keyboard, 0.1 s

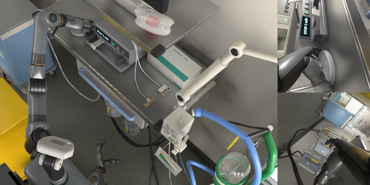R -54 1692 721, 75 14 65, -65 -1 76, 96, tips 17 -30 112, 31 122 113, 6 124 114, -20 123 111. L -248 1172 1209, 9 75 65, -99 3 10, 96, tips 15 11 121, 30 -116 117, 6 -117 118, -19 -112 118. Camera 2136, 5 83 56, 100 -6 0

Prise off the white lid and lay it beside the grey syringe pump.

L> thumb 0 1 -1 middle 0 -1 -1 ring 0 -1 -1
